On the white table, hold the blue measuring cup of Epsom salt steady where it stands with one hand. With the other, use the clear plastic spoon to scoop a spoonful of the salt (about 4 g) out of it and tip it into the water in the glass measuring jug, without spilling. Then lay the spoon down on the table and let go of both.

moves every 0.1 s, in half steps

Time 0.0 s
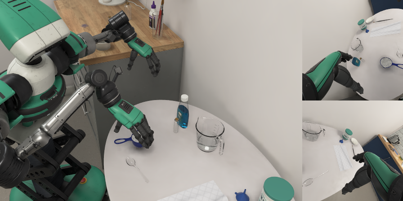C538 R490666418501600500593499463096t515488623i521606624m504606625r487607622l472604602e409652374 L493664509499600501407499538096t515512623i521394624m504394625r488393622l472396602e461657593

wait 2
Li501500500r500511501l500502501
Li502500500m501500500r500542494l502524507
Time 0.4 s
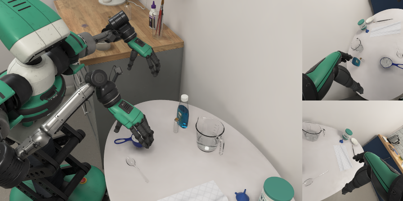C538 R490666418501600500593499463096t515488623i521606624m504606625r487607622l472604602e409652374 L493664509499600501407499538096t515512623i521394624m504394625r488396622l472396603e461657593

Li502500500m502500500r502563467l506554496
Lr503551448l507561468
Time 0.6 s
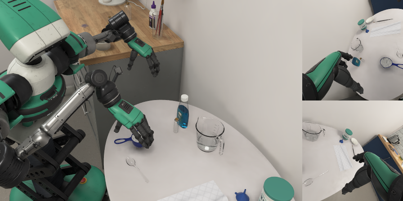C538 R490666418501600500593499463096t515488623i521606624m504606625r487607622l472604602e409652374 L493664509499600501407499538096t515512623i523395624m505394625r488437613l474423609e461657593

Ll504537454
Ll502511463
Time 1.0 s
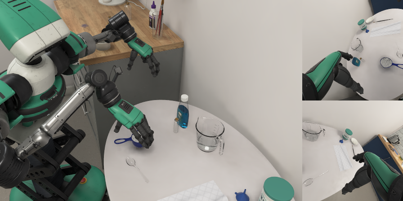C538 R490666418501600500593499463096t515488623i521606624m504606625r487607622l472604602e409652374 L493664509499600501407499538096t515512623i523394624m506394625r490461571l479461562e461657593

Rm500498500 Ll500500498
Ri498500500m500481499r500489501l500498501
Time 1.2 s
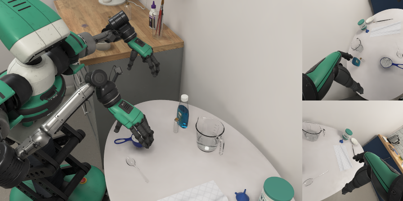C538 R490666418501600500593499463096t515488623i521606624m504606625r487607622l472604602e409652374 L493664509499600501407499538096t515512623i523394624m506394625r490460567l479461560e461657593

Ri496500500m500456485r500458494l502476507
Ri495500500m502445462r502437467l506446496
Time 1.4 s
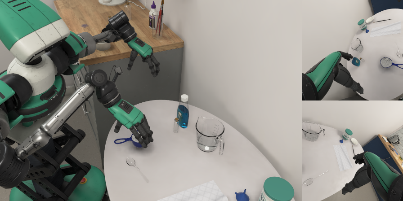C538 R490666418501600500593499463092t515488623i519606624m504584623r487590622l472598605e409652374 L493664509499600501407499538096t515512623i523394624m506394625r490460566l479461560e461657593

Rm502459456r503449447l507439468
Ri498500500m502482469r502477457l505461455
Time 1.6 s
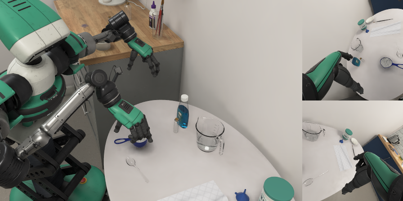C538 R490666418501600500593499463073t515488623i516605624m505548591r489543591l477550598e409652374 L493664509499600501407499538096t515512623i523394624m506394625r490460566l479461560e461657593

Rl501489465
Rm500499494r500500496l500501484
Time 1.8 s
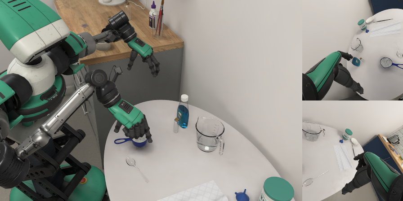C538 R490666418501600500593499463071t515488623i516605624m506544579r490540571l479538566e409652374 L493664509499600501407499538096t515512623i523394624m506394625r490460566l479461560e461657593

Ri500499500m500500495r500501495 Li501502501
R498502501t500506501i500494501l501500497 L500502496500504500500t500494501i501509501m500506500
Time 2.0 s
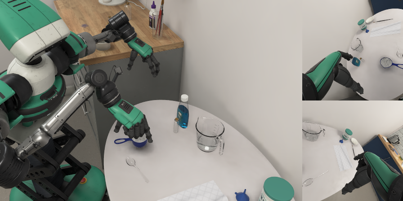C538 R490666418501600500593499463072t515488623i516605624m506543577r490540570l478539562e409652374 L493664509499600501407499538096t515512623i523394624m506394625r490460566l479461560e461657593

R496506504502502499500t500511501i500489501 L502506490500508500500t500489501i500514501m500512500
R493510508503506496500t500512501i500485501r500500499 L505514479500516500500t500489501i500512500m500512500
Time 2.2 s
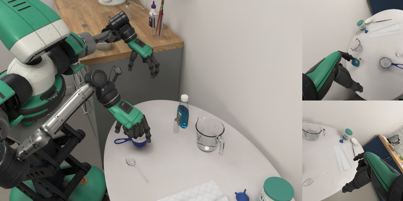C538 R490667419501600500593499462062t515494624i516599625m506544574r490541567l479539560e409653373 L493664508499600501408499540089t515506624i524404626m506400625r490460566l479461560e461657592

R488516513504508496500t500513500i500486500 L506522468500524500500t500488500i500510500m500512500
R484524517505510493500t500513500i500487500 L509530460500532500500t500487500i500511500m500512500
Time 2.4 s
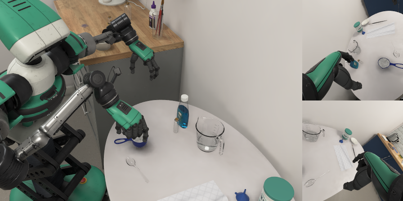C538 R489668420503600501592498460053t515499624i516591625m506544574r490540566l479539560e408654373 L494666506499600501411499545078t515501624i524409625m506406625r490460566l479461560e462658591

R479530521507512492500t500513500i500487500 L509534455500536500500t500487500i500512500m500512500
R476534523507514492500t500513500i500495500 L510534453498538501500t500487500i500511500m500512500
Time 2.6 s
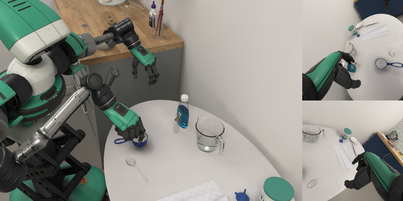C538 R487671422506600504590496456037t515510624i516581625m506544574r490540566l479539560e407655372 L495670501499600501419498559059t515491624i524418626m506415625r490460566l479461560e463660590

R475538526509516491500t500510500i500495500 L510534453498538501500t500489500i500512500m500512500
R474540529509516491500t500503500i500496500 L508534454498538501500t500490500i500512500m500512500
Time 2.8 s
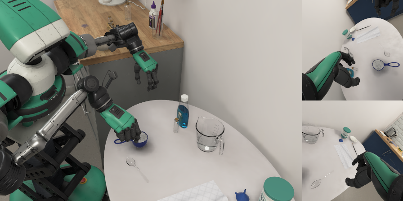C538 R484675425510599507587495451029t515517624i516578625m506544574r490540566l479539560e406658372 L496674496498600501428498569045t515484624i524425626m506423625r490460566l479461560e465662588

R475540530509516491500t500502500 L508534454500538500500t500491500i500506500m500512500
R475538530509518491500t500503500i500495500l500500499 L508536454500536500500t500491500i500505500m500505500
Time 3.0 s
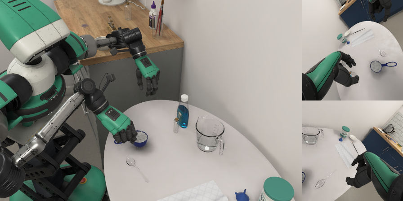C538 R482679428514599509584494445027t515518624i516575625m506543574r490540566l479539560e405660371 L497677491498600501438498579032t515478624i524432626m506430625r490460566l479461560e467665585

R477538529509518491500t501516497i501484497m500500498r500500497l500500498 L507536452498536501500t500497500m500504500
R477540529508516489500t500504499i500496499m501500500r500500499l500500499 L505536453498538501500t500497500
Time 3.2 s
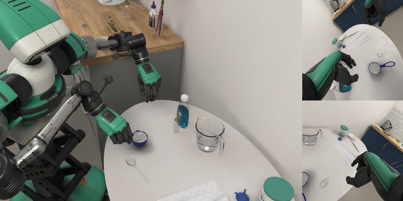C538 R480683431518598512579493440019t515523624i516570625m506543573r490540566l479539559e405662372 L498681486498600501449498586026t515474624i524433626m506433625r490460566l479461560e470667581

R478538531508516489500t500497500i499505500m500500501r500500501l500500501 L504538453500538500500t500497499i500503499m500503499r500500499
R478538531511516490500i499510502l500500501 L502538454500538500500t501489497i499506498m500506498r500500497l500499498
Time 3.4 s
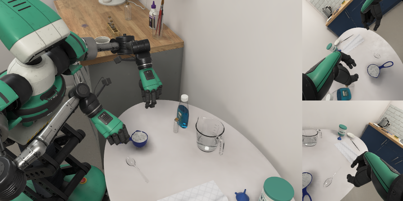C538 R477687435523596514576491435017t515524623i516569624m507543574r490540565l479539559e405665372 L499685481498600502462498592023t515473624i524435625m506434625r490460566l479461560e472670577

R480536532511518490500r500500501 L502538454498536501500t500498500i500501500m500501500r499500500l501500500
R480538532509518491500e516508510 L502540454498536501500t500502501i500498501m500498501r500500501
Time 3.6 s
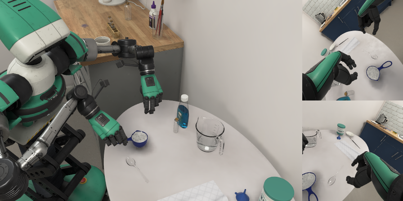C538 R475691438527595516571492430024t515520624i515575626m506543574r490540566l478539560e406667373 L499689476497600502475498597014t516467623i523438624m506438624r490460565l479461559e474673573

R481538534509516491500e519494511 L502540454500538500500l500500501
R483536533508516489500e521492512 L499542453500538500500
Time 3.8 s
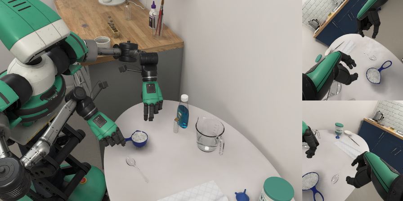C538 R474695442531593517566492426024t515520624i515575626m506543574r490540566l478539560e408667374 L499693471497600502488498599021t515471624i524435626m506435625r490460566l479461560e475675569

R485536532508516489500e527496518 L497542454498536501500
R486534534509518491500e532496520 L496544455498536501500
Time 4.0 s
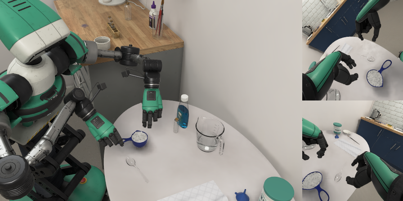C538 R472699445536591518562491422024t515520624i515575626m506543574r490540566l478539560e411666376 L499698467497600502502498600022t515472624i524435626m506434625r490460566l478461560e477678564

R487534536511518490500e535496525 L496542455498538501500
R487534536511516490500e537496529 L496544455500538500500
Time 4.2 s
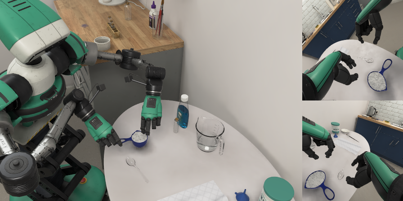C538 R471702449541589519556492417024t515520624i515575626m506543574r490540566l478539560e415666378 L498702462497600502515498599022t515472624i524435626m506434625r490460566l478461560e478680558

R487534536508516489500e538498532 L496544455500538500500
R488534535508516489500e541500538 L493546454500538500500
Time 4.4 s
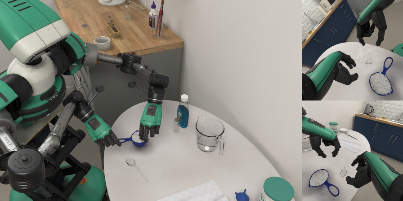C538 R470705452544588520552493415024t515520624i515575626m506543574r490540566l478539560e419666382 L498706458497600503526498597022t515472624i524435626m506434625r490460566l478461560e479682552

R489534537509518491500e543498541 L491544455498536501500
R489534537509518491500e542504544 L489548456500536500500
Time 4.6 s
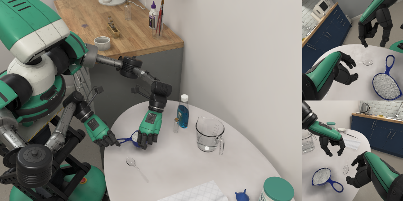C538 R469710456549585520545494411024t515520624i515575626m506543574r490540566l478539560e423666386 L497712452497600503542499591022t515472624i524435626m506434625r490460566l478461560e479683546

R492530538509516491500e540504549 L489544456500538500500
R491532536509516491500e537504548 L489546456500538500500
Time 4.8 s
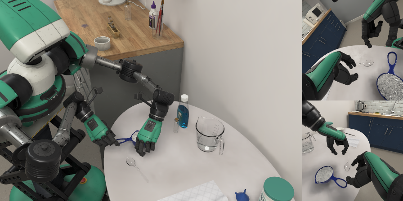C538 R468713460553582519540496408024t515520624i515575626m506543574r490540566l478539560e427666391 L496717448497600503554499584022t515472624i524435626m506434625r490460566l478461560e480684539

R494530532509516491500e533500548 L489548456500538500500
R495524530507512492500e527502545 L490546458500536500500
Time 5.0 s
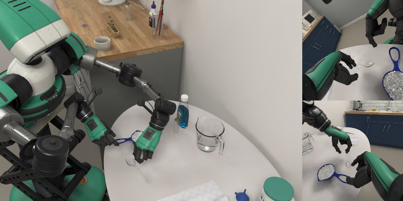C538 R467716464557580519534498406024t515520624i515575626m506543574r490540566l478539560e431666396 L495722443497600504565499576022t515472624i524435626m506434625r490460566l478461560e479684531

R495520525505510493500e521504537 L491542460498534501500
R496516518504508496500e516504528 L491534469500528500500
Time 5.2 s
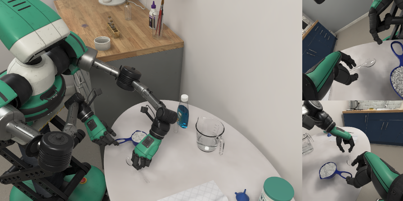C538 R467719466560578518531499405024t515520624i515575626m506543574r490540566l478539560e433667400 L494727439496600504574500567022t515472624i524435626m506434625r490460566l478461560e478684524

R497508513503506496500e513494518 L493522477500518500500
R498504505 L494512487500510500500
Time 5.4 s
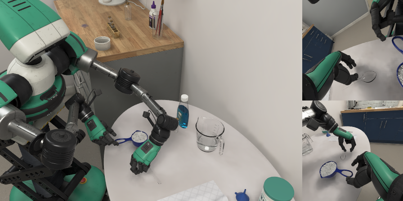C538 R467720467562577518528500404024t515520624i515575626m506543574r490540566l478539560e435667403 L494729436496600504579500562022t515472624i524435626m506434625r490460566l478461560e477684519

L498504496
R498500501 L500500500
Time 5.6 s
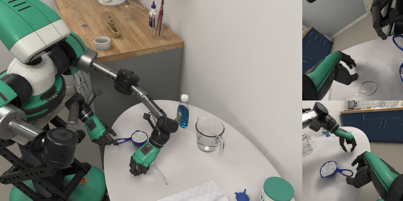C538 R467720468562576518528500404024t515520624i515575626m506543574r490540566l478539560e435666403 L493730436496600504580500560022t515472624i524435626m506434625r490460566l478461560e476684517

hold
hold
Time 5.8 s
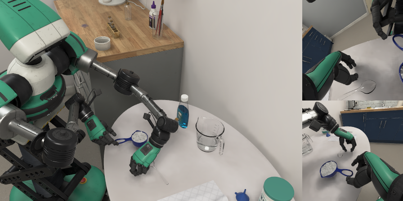C538 R467720468562576518528500404024t515520624i515575626m506543574r490540566l478539560e435666403 L493730436496600504580500560022t515472624i524435626m506434625r490460566l478461560e476684517

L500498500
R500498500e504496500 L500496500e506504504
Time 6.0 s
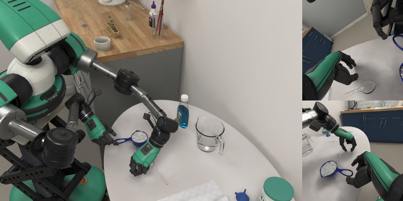C538 R467720468562577518528500404024t515520624i515575626m506543574r490540566l478539560e435666403 L493730436496600504580500560022t515472624i524435626m506434625r490460566l478461560e476684518

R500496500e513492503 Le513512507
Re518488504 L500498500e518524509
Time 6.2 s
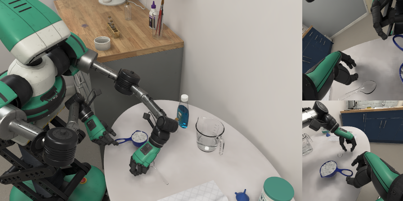C538 R466720468562577518528500404024t515520624i515575626m506543574r490540566l478539560e436666403 L493730436497600504580500560022t515472624i524435626m506434625r490460566l478461560e477685518

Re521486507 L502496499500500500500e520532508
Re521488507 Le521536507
